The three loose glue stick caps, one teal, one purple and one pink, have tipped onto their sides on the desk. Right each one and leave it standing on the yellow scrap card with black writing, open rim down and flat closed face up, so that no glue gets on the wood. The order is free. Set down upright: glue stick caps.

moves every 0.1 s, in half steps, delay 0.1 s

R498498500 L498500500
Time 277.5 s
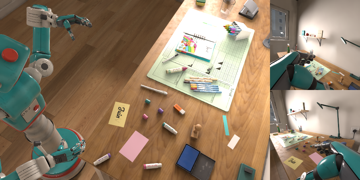C556 R451687315519549585598484487064t510492581i514569582m503570583r492570580l481569568e383703281 L458631395571540442430526433063t510508581i514431582m503430583r492430580l481431568e404654442

Lm500501500
Li499500500m500513499r500507501l500501501
L496498502i497500500m500529490r500528496l501516505
Li497500500m501536475r501542478l504536497
Li497500500m501526472r502533465l505540479
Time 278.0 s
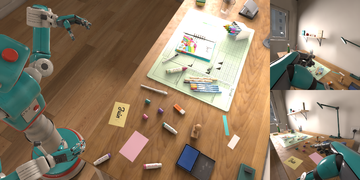C556 R451687315519549585598484487064t510492581i514569582m503570583r492570580l481569568e383703281 L458631395571540442430526433056t510508581i512431582m503453577r492449579l482441572e404654442

Lm501512480r501515470l503525470
Lr500502486l501507477
Lm500501495r500500498l500500490
Lr500500499
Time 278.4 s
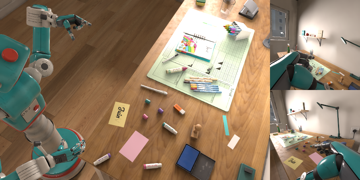C556 R451687315519549585598484487064t510492581i514569582m503570583r492570580l481569568e383703281 L458631395571540442430526433047t510508581i510431582m504471552r493474546l486475543e404654442

L500498502
L507496510496498500500l500500499
R498500502 L518496525492496499500r500500499
L533496544486494499500r500500499l500500499
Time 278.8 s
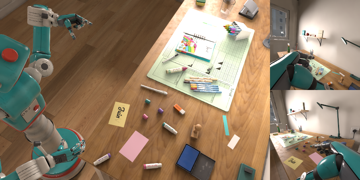C556 R451687315519549585598484487064t510492581i514569582m503570583r492570580l481569568e383703281 L459630396571539442431525432047t510508581i510431582m504471550r493474545l486475541e404654443

L550500561480492501500r500500499e541532515
L567508574476488504500l500500499e555542516
L586524583476484506500r500500499e563550512
L600548586477480512500e567558508
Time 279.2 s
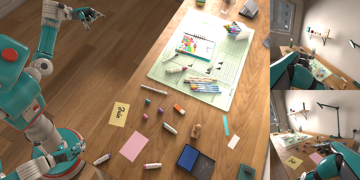C556 R452687315519549585598484487064t510492581i514569582m503570583r492570580l481569568e383703281 L474632412575531442436511424047t510508581i510431582m504471550r493474544l485475540e415664446

L612576581477478518500e574566499
L621602568482478525500e581572487
L623630548488480531500e583574475
L620654522498482536500e578578463
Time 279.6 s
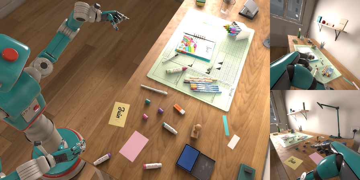C556 R452687316519549585598484487064t510492581i514569582m503570583r492570580l481569568e383703281 L496649425578535447446493416047t510508581i510431582m504471550r493474544l485475540e427675446

L608668493507484540500e575576449
L592672462515490543500e574568433
L572666433525496540500e567566421
L553652414531502538500e557556416
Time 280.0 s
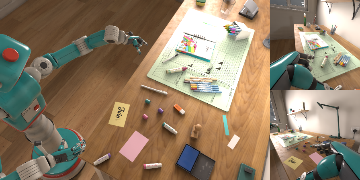C556 R452687316519549585598484487064t510492581i514569582m503570583r492570580l481569568e383703281 L519688420566563459458485410047t510508581i510431582m504471550r493474544l485475540e445693432

L536634405534506534500e546550411
L520610403536510528500e538540409
L508588403535514522500e527532416
L498568412533514516500e519522425
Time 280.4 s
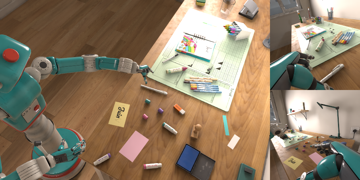C556 R452687315519549585598484487064t510492581i514569582m503570583r492570580l481569568e383703281 L525711403550582472455497411047t510508581i510431582m504471550r493474544l485475540e452700419

L495548426529512510500e512516435
R496498500 L492532442524510506500
L491520460516508505500
L495510480508504501500
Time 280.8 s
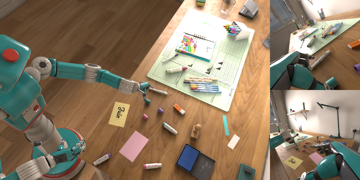C556 R451687315519549585598484487064t510492581i514569582m503570583r492570580l481569568e383703281 L524721389542589485448511415047t510508581i510431582m504471550r493474544l485475540e454704407

L496502494
hold
L496498502500500500500
hold
hold
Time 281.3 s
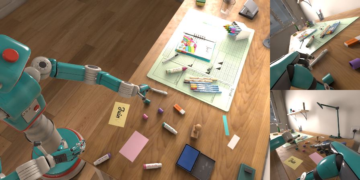C556 R451687315519549585598484487064t510492581i514569582m503570583r492570580l481569568e383703281 L524722387542590487447512416047t510508581i510431582m504471550r493474544l485475540e454705405

hold
hold
L494496500
hold
L494498502
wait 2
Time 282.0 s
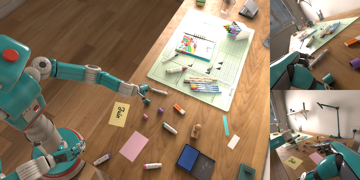C556 R451687315519549585598484487064t510492581i514569582m503570583r492570580l481569568e383703281 L523722387542590487447512416047t510508581i510431582m504471550r493474544l485475540e454705405

L496500500t500499500i500501500l501500500
L496512500t500493501i500505501
L496526500t500493501i500507501
L496532500t500493501i500507501
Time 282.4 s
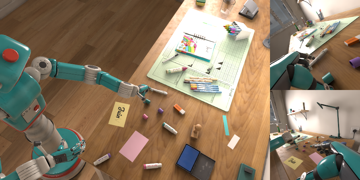C556 R451687315519549585598484487064t510492581i514569582m503570583r492570580l481569568e383703281 L523724387542590487447512416041t510504582i510434582m504471550r493474544l486475540e454705405

L498528500t500495500i500505500
L498526500i500504500
L498522500500502500500t500498500i500504500
L496518500t500497500i500504500
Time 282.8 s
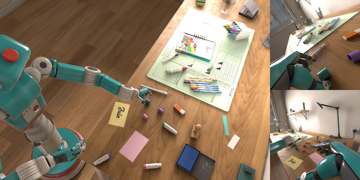C556 R451687315519549585598484487064t510492581i514569582m503570583r492570580l481569568e383703281 L524731387541590486446512417031t510497582i510442583m504471550r493474544l486475540e453708404

L496516500t500496500i500504500
L498512500i500504500
L498508500t500496500i500504500
L498504500t500496500i500505500
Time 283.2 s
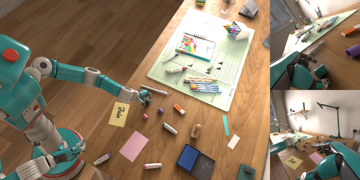C556 R451687315519549585598484487064t510492581i514569582m503570583r492570580l481569568e383703281 L524733387541590486446512417025t510494582i510446583m504471550r493474544l486475540e453709404

L496502500t500496500i500505500
L496500500t500496500i500505500
Lt500496500i500505500
Lt500496500i500506500
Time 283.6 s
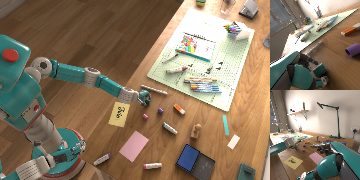C556 R451687315519549585598484487064t510492581i514569582m503570583r492570580l481569568e383703281 L524734387541590486446512417018t510489582i510452583m504472549r493474544l486475540e453709404

Lt500495500i500506500
L496492502t500495500i500506500
L496482502t499495500i500506500
L494468502t499498500
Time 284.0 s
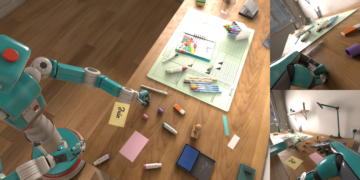C556 R451687315519549585598484487064t510492581i514569582m503570583r492570580l481569568e383703281 L524733387541590486446512417010t510485582i510458583m504472549r493474544l486475540e453709404

L492458503t500495499i501506498m500500499r500499499l500500499
L492470503m500500498
L494486502t501491498i501507498r500500498l500500498
Lm500500498r500500498
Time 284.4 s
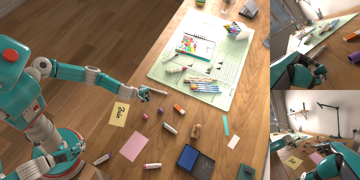C556 R451687315519549585598484487064t510492581i514569582m503570583r492570580l481569568e383703281 L523727387541590486446512417009t510485583i510459583m504471548r493473543l486474539e453707405

hold
hold
L484484501500508500500
L466472502500518500500
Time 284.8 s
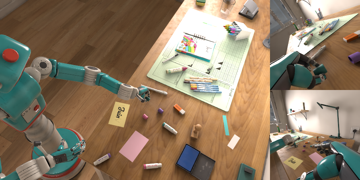C556 R451687315519549585598484487064t510492581i514569582m503570583r492570580l481569568e383703281 L522726387541590486444512418009t510484582i510459583m504471547r493473541l486475537e453707406

L440482506500530500500
L422502507500538500500
L434526506500538500500
L460544503500530500500
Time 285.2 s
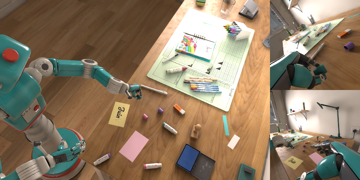C556 R451687315519549585598484487064t510492581i514569582m503570583r492570580l481569568e383703281 L511725388538590477429513431009t510484582i510459583m504471547r493473541l486475537e448710418

L482544501500518500500
L492534501e492504507
L496520500t502493499m500500499l500499499
L498510500
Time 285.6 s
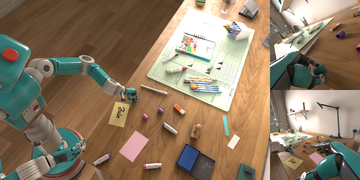C556 R451687315519549585598484487064t510492581i514569582m503570583r492570580l481569568e383703281 L508733388535590473421513440009t510484582i510459583m504471547r493473541l486474537e443711424

hold
hold
L498500502
hold
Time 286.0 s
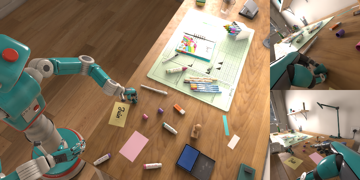C556 R451687315519549585598484487064t510492581i514569582m503570583r492570580l481569568e383703281 L508734388535590473421513440009t511484583i510459583m504471546r493473541l486474537e443712424

hold
L498498500500500502500t499496499i500504499
L498498500502500504500t499500500i500499500
L498498500504500506500t500502500i500498500
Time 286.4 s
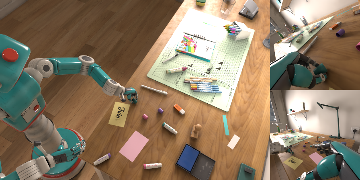C556 R451687315519549585598484487064t510492581i514569582m503570583r492570580l481569568e383703281 L508734388533591474421512440010t511485583i510458584m504471546r493473541l486474537e444711424

L498498498509500509500t500504500i500496500
L502498496519498521500t500510499i500488499m500500501r500500501l500500501
L504496494530496534500t500507499i500489499
L505496492537496540500t499502499i500493499
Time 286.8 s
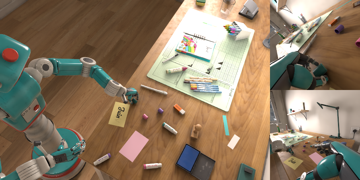C556 R451687315519549585598484487064t510492581i514569582m503570583r492570580l481569568e383703281 L508734387523596484421509440020t511491582i510451583m504471546r493473541l485474537e446711421

L503496492537498540500i500499500m500500502r500500501l500500501
L504496494537498540500t499498500r500500501
L504496496535498538500r500500501
L500498496522498523500r500500501
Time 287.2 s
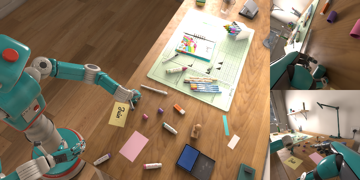C556 R451687315519549585598484487064t510492581i514569582m503570583r492570580l481569568e383703281 L509734386494599510420501440022t510491582i510447583m504471548r493473543l485474538e453707407

L498498498509498507500l501501501
L496498502
L496498502500500500500
hold
hold
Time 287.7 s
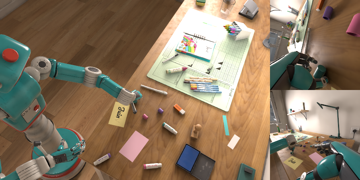C556 R451687315519549585598484487064t510492581i514569582m503570583r492570580l481569568e383703281 L509734386487598517421500439021t510491582i510448583m504471549r493473543l486475539e455704401

L496500500500498500500t500495500i500505500
L494500498500496500500
L494500498500496500500i500505500
Lt500496500i500506500
Li500506500
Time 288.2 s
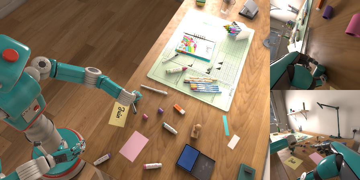C556 R451687315519549585598484487064t510492581i514569582m503570583r492570580l481569568e383703281 L509734386487598517422500437015t510486582i510452583m504471549r493473543l486475539e455704400

L496496502t500497500i500506500
L496492502t500496500i500506500
L496484502t500499500i500503499
L496468500t500496499i501506498m500500499r500500499l500500499
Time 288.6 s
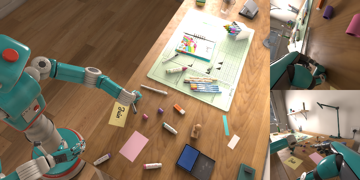C556 R451687315519549585598484487064t510492581i514569582m503570583r492570580l481569568e383703281 L509733386487598517422500437010t510484582i510458584m504471549r493473543l486475539e455704400

L498458498i501505498m500500498r500500498
L498470500t501492499i501506499
L496488500t500493499m500500498l500499499
Lr500500499
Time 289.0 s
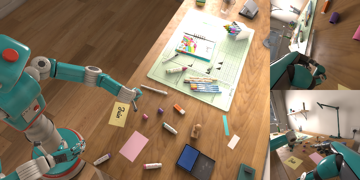C556 R451687315519549585598484487064t510492581i514569582m503570583r492570580l481569568e383703281 L509727386487598516422500437009t510484582i510459583m504471547r493473542l486475538e456701400

hold
hold
L491484493489500491500
L483472483479498481500
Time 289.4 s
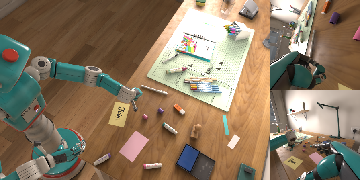C556 R451687315519549585598484487064t510492581i514569582m503570583r492570580l481569568e383703281 L509727385487598516422500437009t510483582i510458583m504471546r493473541l486474537e456701400

L470472468468498472500
L461482454460498467500
L459490449455498463500e482534527
L459494449453498461500
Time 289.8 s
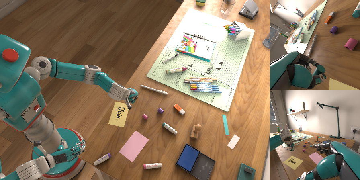C556 R451687315519549585598484487064t510492581i514569582m503570583r492570580l481569568e383703281 L504723378505600495423501436009t510483582i510458583m504471546r493473541l486474537e454706406

L459498451453498461500
L461502450453498463500t502494499l500500499
L463508450455498463500
L465516450458498465500
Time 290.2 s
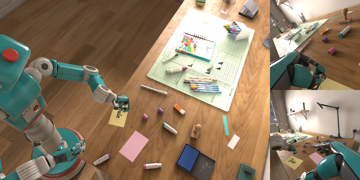C556 R451687315519549585598484488064t510492581i514569582m503570583r492570580l481569568e383703281 L496722365535585461424501435009t510484582i510458583m504471546r493473541l486474537e447716410

L469528460464498470500
L478536475470498476500
L487538489481500483500
L494532496489500491500
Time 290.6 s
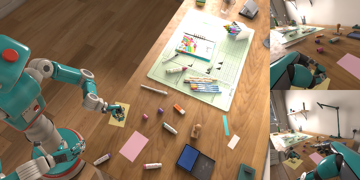C556 R451687315519549585598484487064t510492581i514569582m503570583r492570580l481569568e383703281 L492727358550566444425500433009t511484582i510458583m504471546r493473541l486474537e441723411

L498522502
L498514504
L494510506
L492506507t499494499
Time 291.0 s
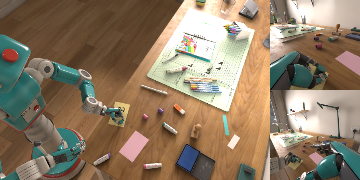C556 R451687315519549585598484487064t510492581i514569582m503570583r492570580l481569568e383703281 L491732358553561441425500433009t511484582i510458583m504471546r493473541l486474537e438725413

L491504509e501496508
L493504509
L494504506
hold
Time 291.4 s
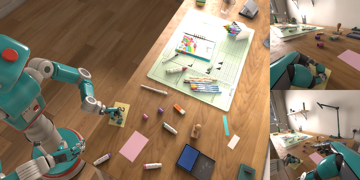C556 R451687315519549585598484487064t510492581i514569582m503570583r492570580l481569568e383703281 L490733359553561441425500434009t511484582i511458583m504471546r493473541l486474537e437725415

hold
hold
L498500502500498500500t499497499i500503499
Lt499500500i500501500
L498500502500498500500t500502500i500498500
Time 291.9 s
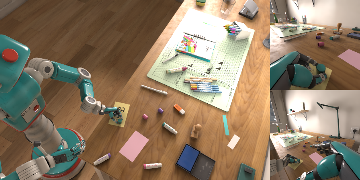C556 R451687315519549585598484487064t510492581i514569582m503570583r492570580l481569568e383703281 L489733359553561441426500433010t512484582i511458583m504471546r493473541l486474537e437725415

L498494502t500504500i500496500
L498474502502500502500t500510500i500487499m500500501r500500501l500500501
L504452502506498504500t499511499i500485499
L530442506517498509500t499507499i500490499m500500502
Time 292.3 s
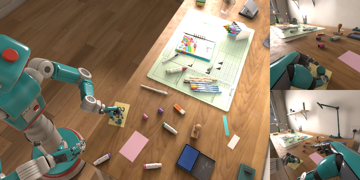C556 R451687315519549585598484487064t510492581i514569582m503570583r492570580l481569568e383703281 L490729359553563443426500432024t511493582i510447583m504471547r493473542l485474537e439724413

L561442512527496514500t499502500m500500502r500500501l500500501
L583458517535494520500t499500500i499500500r500500501
L593478520539494521500m500500501r500500501
L589494518535496520500r500500501l501501501
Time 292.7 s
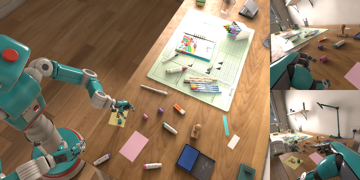C556 R451687315519549585598484487064t510492581i514569582m503570583r492570580l481569568e383703281 L506721363545581462428507431028t510495582i510443583m504471549r493473543l485474538e449715405

L579502517529496516500
L557514512521496511500
L533522508514498505500
L512518505
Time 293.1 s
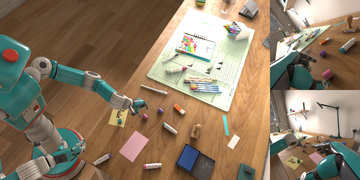C556 R451687315519549585598484487064t510492581i514569582m503570583r492570580l481569568e383703281 L518724365538590477429512431028t510495582i510444583m504471549r493474543l486475539e454708397

L502506504502500500500
hold
hold
L498520500t500495500i500505500
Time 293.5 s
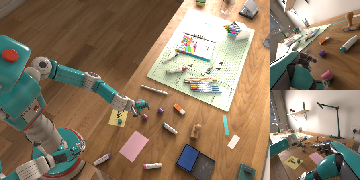C556 R451687315519549585598484487064t510492581i514569582m503570583r492570580l481569568e383703281 L519724366538590477429512431028t510495582i510444583m504471549r493474543l486475539e454708396

L500540498
L502542498t500495500i500505500
L500532500t500495500i500505500
L498520500t500496500i500505500
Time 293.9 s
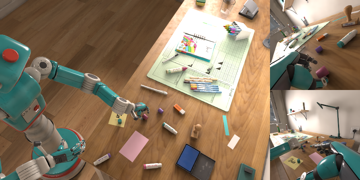C556 R451687315519549585598484487064t510492581i514569582m503570583r492570580l481569568e383703281 L520732365538590477429512431019t510489582i510449583m504471549r493474543l486475539e452710395

L498512502t500496500i500505500
Lt500496500i500505500
Lt500496500i500505500
Lt500496500i501505500
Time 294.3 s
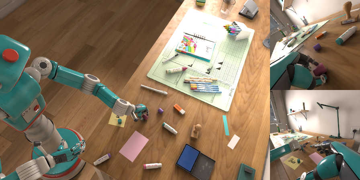C556 R451687315519549585598484487064t510492581i514569582m503570583r492570580l481569568e383703281 L520734365538590477429512431012t510485582i510455583m504471549r493474543l486475539e452711395

Lt500496500i501505500
L496492502t500499500i500503500
L496482502t500496499i500505498m500500499
L494468502t500495499m500500498r500500499l500500499e508484501
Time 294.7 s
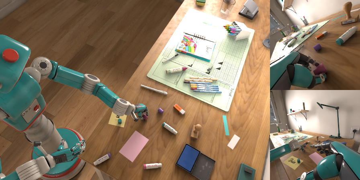C556 R451687315519549585598484487064t510492581i514569582m503570583r492570580l481569568e383703281 L520733365538590477429512431010t510484582i510457583m504471549r493474543l486475539e452711395

L492458503t501493499i501506499r500500498
L494470504i501505499m500500498
Ll500499499
L496496502t500494498i501506498r500499499
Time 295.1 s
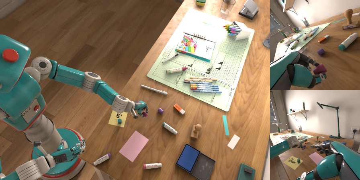C556 R451687315519549585598484487064t510492581i514569582m503570583r492570580l481569568e383703281 L520727365538590477429512431009t511483582i510458583m504471546r494474542l486474538e453708396

hold
hold
L489484515500510500500
L480474529500520500500
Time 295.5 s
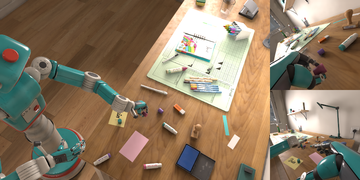C556 R451687315519549585598484487064t510492581i514569582m503570583r492570580l481569568e383703281 L519727366537590477428512431009t510483582i511458583m504471546r494473541l486474537e453708397

L465482554498530500500
L457500571500538500500
L460524559500538500500
L474542536500530500500
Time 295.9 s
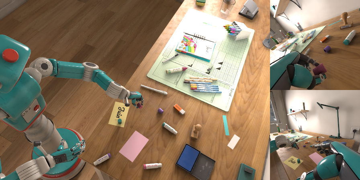C556 R451687315519549585598484487064t510492581i514569582m503570583r492570580l481569568e383703281 L512725377531590469415513449009t510483582i511458583m504471546r494473541l486474537e450710413

L489544515500518500500
L494534504
L496522502
L498512500
